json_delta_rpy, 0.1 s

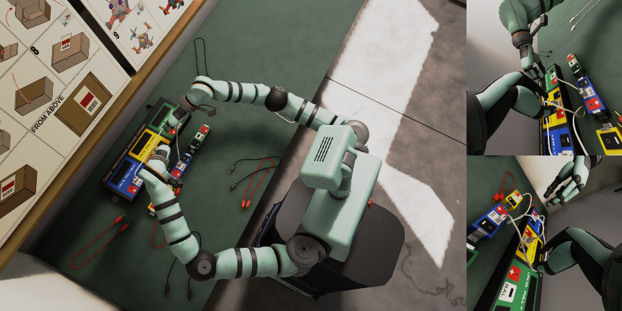R 713 34 119, 31 10 -95, 24 96 18, 10, tips 13 23 105, 13 56 106, 6 36 62. L 661 160 157, 17 -4 -98, -35 93 -10, 10, tips 12 -24 105, 12 -56 106, 6 -36 62. Base. Camera 323 490 1333, 11 -36 -93, -88 -47 8

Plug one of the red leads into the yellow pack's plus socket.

{"right": {"position": {"x": -0.2, "y": 0.4, "z": 0.2}, "grip": 0.15}, "left": {"position": {"x": 15.7, "y": 46.3, "z": -21.8}, "rotation": {"roll": -0.1, "pitch": 2.8, "yaw": 11.0}}}
